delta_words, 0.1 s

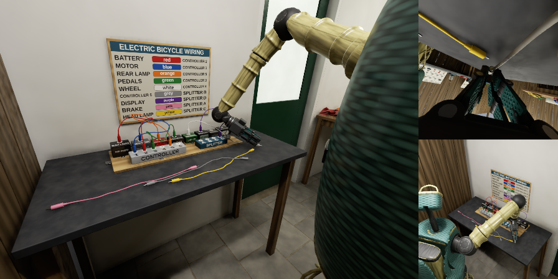R 252 356 897, 82 51 -26, 30 0 95, 12. Base. Camera 408, 1 37 93, 100 -3 0

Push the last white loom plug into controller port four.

R left 27 up 34 near 13 tipaway 4 cw 2 tipleft 5 close 11 B500500500
